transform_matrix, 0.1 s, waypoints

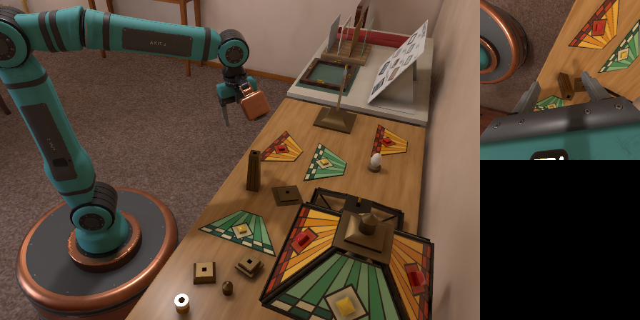R 372 396 210, 7 9 -99, 47 87 11, 80. Base. Camera 1016 -321 809, -52 58 -62, 74 67 1
matrix: -0.877 0.474 0.075 0.372 0.479 0.873 0.087 0.396 -0.024 0.112 -0.993 0.210; gripper: 0.080
base: 0.000 0.000 0.000

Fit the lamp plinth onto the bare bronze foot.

matrix: -0.758 0.643 0.109 0.391 0.652 0.749 0.115 0.345 -0.008 0.159 -0.987 0.200
